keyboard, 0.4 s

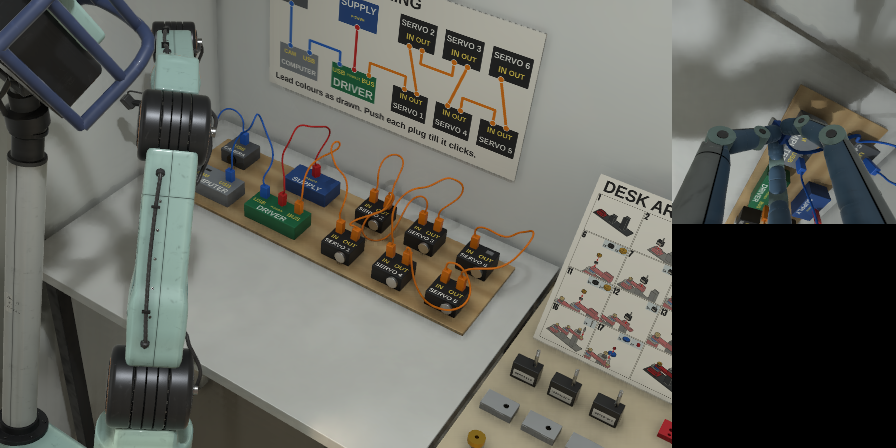R -248 1052 1441, -4 100 2, 61 1 80, 9, tips 0 -12 139, 12 -3 142, -13 -4 143. Base. Camera 1152, 3 64 77, 100 -5 0

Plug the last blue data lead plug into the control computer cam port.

> d15 w14 i11 q1 l7 z10
